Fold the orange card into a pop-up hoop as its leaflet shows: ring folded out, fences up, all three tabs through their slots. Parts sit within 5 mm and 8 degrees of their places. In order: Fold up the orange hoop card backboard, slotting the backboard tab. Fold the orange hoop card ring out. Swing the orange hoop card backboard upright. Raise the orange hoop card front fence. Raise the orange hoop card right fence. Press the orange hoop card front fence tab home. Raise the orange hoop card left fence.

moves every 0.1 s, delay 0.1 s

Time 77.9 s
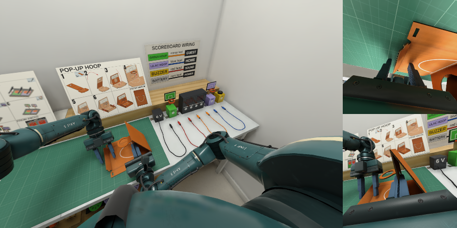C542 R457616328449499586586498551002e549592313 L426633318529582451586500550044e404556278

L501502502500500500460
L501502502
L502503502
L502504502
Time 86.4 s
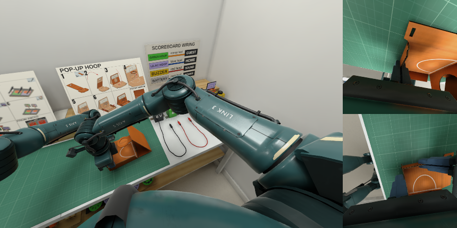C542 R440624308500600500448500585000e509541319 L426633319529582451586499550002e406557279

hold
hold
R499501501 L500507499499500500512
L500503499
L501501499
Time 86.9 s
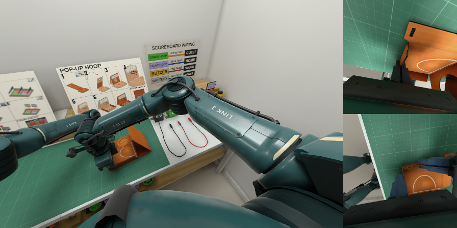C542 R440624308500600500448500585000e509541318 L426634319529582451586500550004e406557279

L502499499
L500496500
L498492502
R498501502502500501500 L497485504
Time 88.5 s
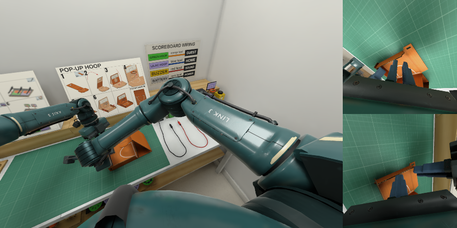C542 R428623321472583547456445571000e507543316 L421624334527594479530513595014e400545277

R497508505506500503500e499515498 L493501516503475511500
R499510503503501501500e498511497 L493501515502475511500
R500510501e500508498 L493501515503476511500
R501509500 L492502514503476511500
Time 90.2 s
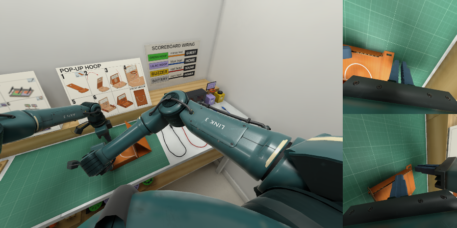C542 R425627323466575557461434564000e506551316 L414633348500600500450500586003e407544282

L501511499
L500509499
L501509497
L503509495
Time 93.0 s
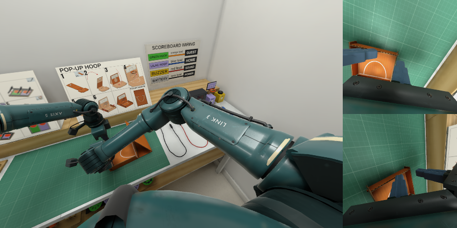C542 R426624323467576555461435565000e508548316 L419623339500600500449500586000e399534275

hold
hold
hold
hold
R501500500
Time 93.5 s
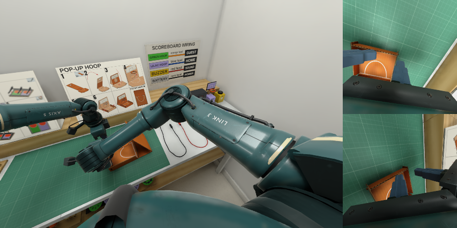C542 R426623323467577555460436566000e508547316 L419623339500600500449500586000e398534275

L500500499
hold
L500500500
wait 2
R503495494500500500540 L496496498500501500540
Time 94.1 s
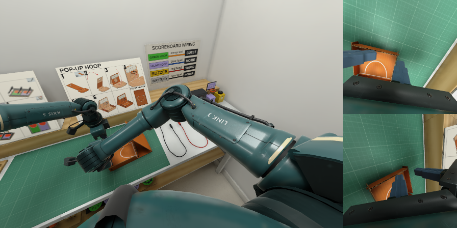C542 R427623323467577555460436566000e508547317 L419623338500600500449500586000e398534275

R508487487500500500540 L491491496500501500540
R514478479500500500540 L483483493500500500540
R521472473500500500540 L478477491500500500540
R530470471500500500540 L475473490500500500540
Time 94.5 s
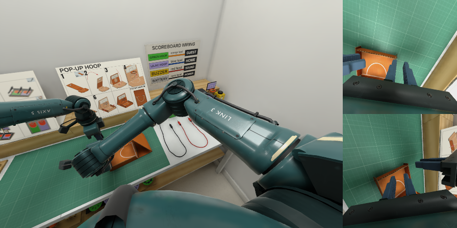C542 R431616316467577555460436566027e510543318 L414617336500600500449500586023e395531272

R537472472500500500539 L475474490500500500540
R540475474 L481480493500500500534
R539478478e513481506 L488488496
R530485484 L495495498
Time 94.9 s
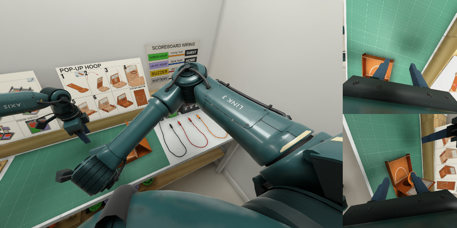C542 R447604304466576555461436566063e516535322 L405607332500600500449500586059e389526265

R520491490
R510496495
hold
hold
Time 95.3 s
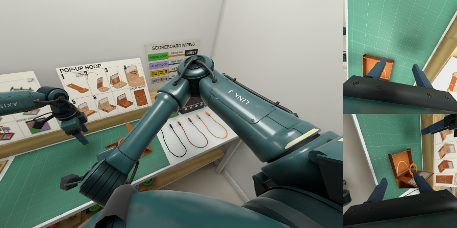C542 R455600300467577555461436566070e519531323 L404607332500600500449500586070e389526264

R500500500 L500500500
hold
hold
hold
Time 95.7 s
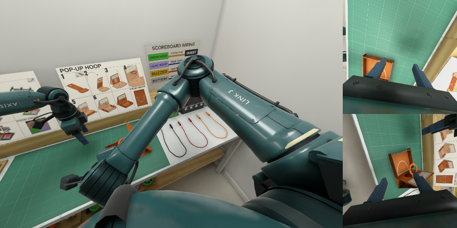C542 R455600300467577555461436566070e519530323 L404607332500600500449500586070e389525264

hold
hold
hold
hold
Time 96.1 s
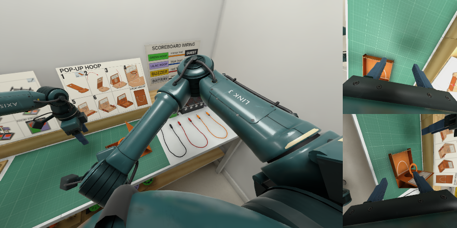C542 R455600300467577555460436566070e519530323 L404607332500600500449500586070e389525264

done
